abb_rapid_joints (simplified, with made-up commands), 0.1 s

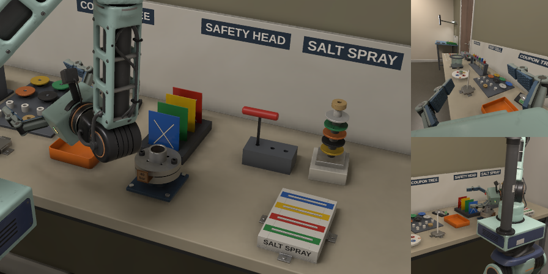R joints 48 39 0 145 70 85 -27, 339 51 213, 46 88 -7, 83 -40 40, 138. Torso joints 410. Base. Camera -553 -660 775, 79 32 -52, 39 -92 3
MoveAbsJ [47.9,38.5,0.1,144.9,70.1,84.8,-26.7], v10, fine, tool0;
g_MoveTo 138.0;
Set_torso [409.6];
Set_base [0.0,0.0,0.0];

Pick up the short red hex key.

MoveAbsJ [48.1,38.4,0.0,145.2,70.0,84.8,-27.0], v80, fine, tool0;
Set_base [10.3,-3.5,1.0];
